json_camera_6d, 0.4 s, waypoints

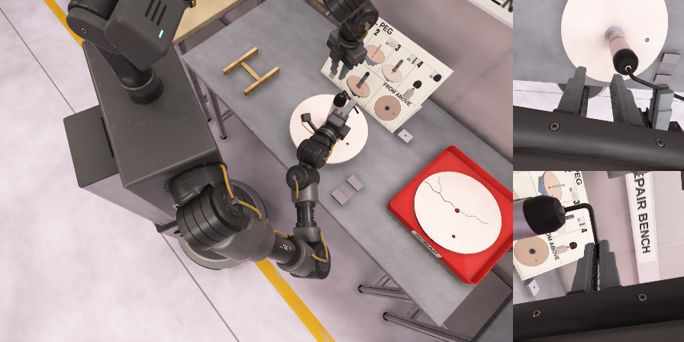R 293 -205 891, 62 -74 26, -3 -35 -94, 5. L 254 -310 891, 3 35 94, 53 79 -31, 30. Base. Camera 1086, -3 -34 -94
{"right": {"position": [0.293, -0.205, 0.891], "rotation": [-0.784, -0.573, 0.238, -0.029, -0.349, -0.937], "gripper": 0.005}, "left": {"position": [0.254, -0.310, 0.891], "rotation": [0.846, -0.510, 0.158, 0.533, 0.787, -0.310], "gripper": 0.030}, "base": [0.000, 0.000, 0.000]}

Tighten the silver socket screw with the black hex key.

{"right": {"position": [0.283, -0.200, 0.890], "rotation": [-0.688, -0.674, 0.269, -0.029, -0.345, -0.938], "gripper": 0.000}, "left": {"position": [0.254, -0.308, 0.889], "rotation": [0.848, -0.507, 0.151, 0.528, 0.790, -0.312], "gripper": 0.030}, "base": [0.000, 0.000, -0.001]}
